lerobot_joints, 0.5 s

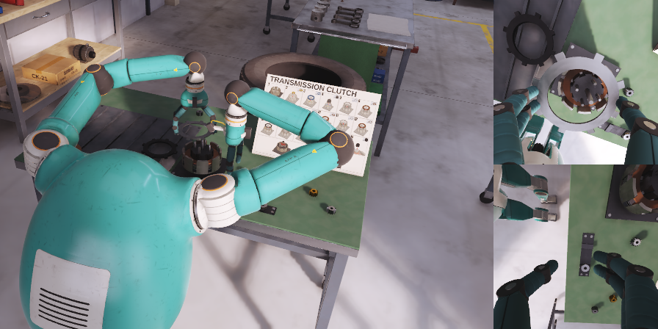R joints 112 78 -57 131 116 -99 75, 350 -183 170, 1 0 -100, 99 13 1, 52, tips 0 -35 145, 12 34 146, -12 35 147. L joints 120 39 -70 79 -79 99 1, 524 11 152, -1 -1 -100, 40 -92 1, 112, tips 0 68 146, 12 -61 147, -12 -60 146. Torso joints 415. Base. Camera -718 -490 945, 80 20 -57, 29 -95 8
{"right_j1.pos": 112.2, "right_j2.pos": 78.1, "right_j3.pos": -56.5, "right_j4.pos": 130.6, "right_j5.pos": 115.9, "right_j6.pos": -99.1, "right_j7.pos": 74.6, "right_grip.pos": 41, "right_thumb_x.pos": 0.0, "right_thumb_y.pos": -35.0, "right_thumb_z.pos": 145.3, "right_index_x.pos": 11.5, "right_index_y.pos": 34.0, "right_index_z.pos": 146.4, "right_middle_x.pos": -11.5, "right_middle_y.pos": 34.5, "right_middle_z.pos": 146.9, "left_j1.pos": 120.0, "left_j2.pos": 38.8, "left_j3.pos": -69.7, "left_j4.pos": 79.0, "left_j5.pos": -79.0, "left_j6.pos": 99.2, "left_j7.pos": 1.4, "left_grip.pos": 88, "left_thumb_x.pos": 0.0, "left_thumb_y.pos": 68.3, "left_thumb_z.pos": 145.5, "left_index_x.pos": 11.5, "left_index_y.pos": -60.7, "left_index_z.pos": 146.5, "left_middle_x.pos": -11.5, "left_middle_y.pos": -60.0, "left_middle_z.pos": 146.4, "t1.pos": 415.3, "forward.pos": 0.0, "left.pos": 0.0, "turn_left.pos": 0.0}

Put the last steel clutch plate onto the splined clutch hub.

{"right_j1.pos": 112.1, "right_j2.pos": 78.2, "right_j3.pos": -56.5, "right_j4.pos": 130.7, "right_j5.pos": 115.9, "right_j6.pos": -99.0, "right_j7.pos": 74.5, "right_grip.pos": 41, "right_thumb_x.pos": 0.0, "right_thumb_y.pos": -34.7, "right_thumb_z.pos": 145.2, "right_index_x.pos": 11.5, "right_index_y.pos": 34.9, "right_index_z.pos": 146.5, "right_middle_x.pos": -11.5, "right_middle_y.pos": 34.6, "right_middle_z.pos": 147.3, "left_j1.pos": 117.4, "left_j2.pos": 34.7, "left_j3.pos": -71.4, "left_j4.pos": 78.5, "left_j5.pos": -81.8, "left_j6.pos": 95.2, "left_j7.pos": 3.4, "left_grip.pos": 77, "left_thumb_x.pos": 0.0, "left_thumb_y.pos": 51.5, "left_thumb_z.pos": 148.5, "left_index_x.pos": 11.5, "left_index_y.pos": -48.6, "left_index_z.pos": 147.7, "left_middle_x.pos": -11.5, "left_middle_y.pos": -46.3, "left_middle_z.pos": 147.9, "t1.pos": 415.4, "forward.pos": 0.1, "left.pos": 0.1, "turn_left.pos": 0.0}
